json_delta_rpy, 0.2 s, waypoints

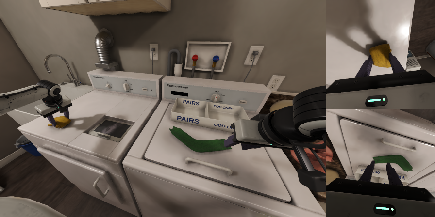R 474 -101 1049, 48 10 -87, -22 98 -1, 45. L 365 792 936, 1 44 -90, -100 2 0, 56. Base. Camera 151 34 1362, 76 33 -56, 40 -92 0

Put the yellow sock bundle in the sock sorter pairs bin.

{"right": {"position": {"x": 18.6, "y": 51.7, "z": -4.3}, "rotation": {"roll": 1.0, "pitch": -2.3, "yaw": -1.0}}, "left": {"position": {"x": -0.5, "y": 1.0, "z": -3.0}, "rotation": {"roll": -0.5, "pitch": -0.2, "yaw": -0.5}, "grip": 0.36}}
